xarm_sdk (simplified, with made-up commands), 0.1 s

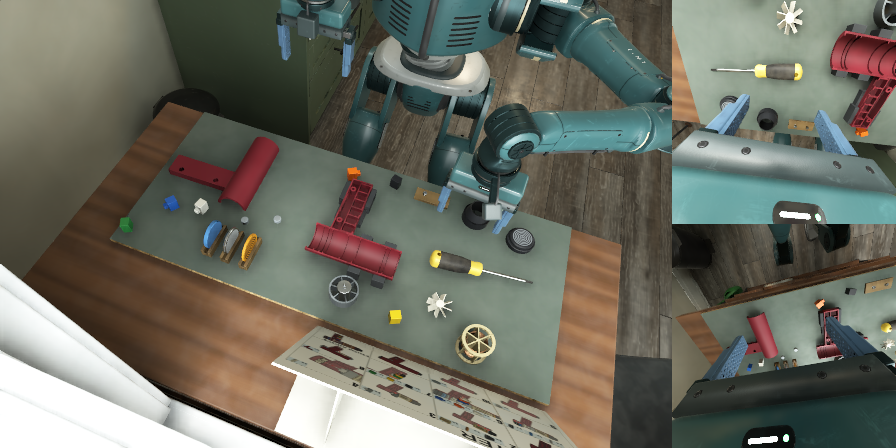R 307 -173 264, 0 0 -100, 0 100 0, 110. L 462 181 161, 0 0 -100, -8 -100 0, 91. Base. Camera 973 99 839, -51 -16 -85, -36 93 3
right.set_servo_cartesian([307.2, -173.1, 264.4, 180.0, 0.0, 180.0])
right.set_gripper_position(850)
left.set_servo_cartesian([461.8, 181.5, 160.8, -180.0, -0.1, -4.8])
left.set_gripper_position(705)
base.move(0.0, 0.0, 0.0)

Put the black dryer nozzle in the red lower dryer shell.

right.set_servo_cartesian([307.1, -173.0, 264.2, 180.0, 0.0, 180.0])
left.set_servo_cartesian([417.0, 194.4, 134.8, -180.0, -0.1, -13.3])
left.set_gripper_position(549)
base.move(-0.2, -0.2, 0.0)
